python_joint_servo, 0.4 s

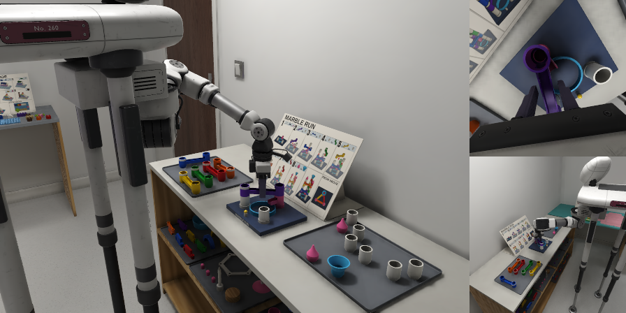R joints -60 105 112 126 90 63 -28, 621 17 77, 0 0 -100, -58 -82 0, 40. Torso joints 661. Base. Camera -147 -910 662, 54 76 -35, 81 -58 -2
arm.servo_j([-1.046, 1.833, 1.960, 2.196, 1.573, 1.106, -0.482])
arm.gripper.move(0.040)
torso.move(0.661)
base.move(0.000, 0.000, 0.000)

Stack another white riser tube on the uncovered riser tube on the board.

arm.servo_j([-1.069, 1.877, 1.897, 2.210, 1.503, 1.133, -0.451])
